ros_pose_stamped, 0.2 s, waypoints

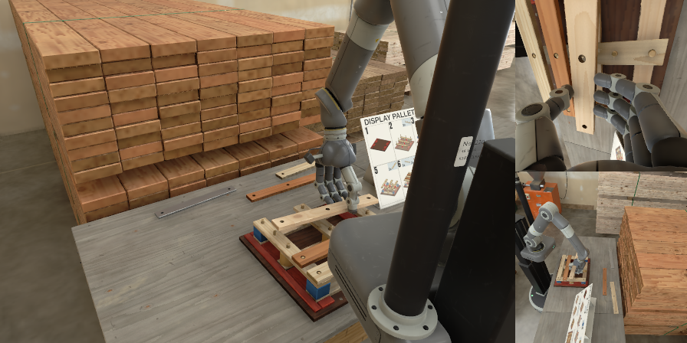R 450 5 120, -28 -3 -96, 94 22 -28, 34, tips 0 -60 177, 30 -2 168, 0 -3 167, -30 -3 168. Base. Camera -364 429 701, 85 -20 -48, -23 -97 0
pose: {position: {x: 0.4499, y: 0.0046, z: 0.1199}, orientation: {x: -0.616, y: -0.775, z: 0.100, w: 0.099}}
gripper: {position: 0.0338}
thumb: {thumb_x: 0.0000, thumb_y: -0.0597, thumb_z: 0.1775}
index: {index_x: 0.0303, index_y: -0.0025, index_z: 0.1675}
middle: {middle_x: 0.0000, middle_y: -0.0025, middle_z: 0.1672}
ring: {ring_x: -0.0303, ring_y: -0.0028, ring_z: 0.1675}
base: {forward: 0.0000, left: 0.0000, turn_left: 0.000}

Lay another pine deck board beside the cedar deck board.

pose: {position: {x: 0.4381, y: 0.0073, z: 0.1069}, orientation: {x: -0.578, y: -0.803, z: 0.108, w: 0.096}}
gripper: {position: 0.0188}
thumb: {thumb_x: 0.0000, thumb_y: -0.0426, thumb_z: 0.1773}
index: {index_x: 0.0303, index_y: -0.0089, index_z: 0.1641}
middle: {middle_x: 0.0000, middle_y: -0.0091, middle_z: 0.1635}
ring: {ring_x: -0.0303, ring_y: -0.0092, ring_z: 0.1643}
base: {forward: -0.0001, left: 0.0000, turn_left: 0.000}
